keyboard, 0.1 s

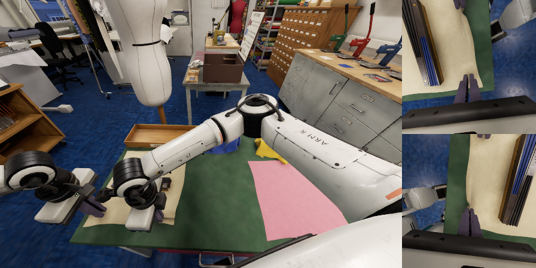R -139 505 136, 0 100 0, 4 0 100, 2. L -338 496 150, 1 100 1, -4 1 -100, 6. Base. Head -17 43. Camera 1298, 0 68 73, 100 0 0

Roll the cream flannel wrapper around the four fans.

R> x1 L> r1 z24
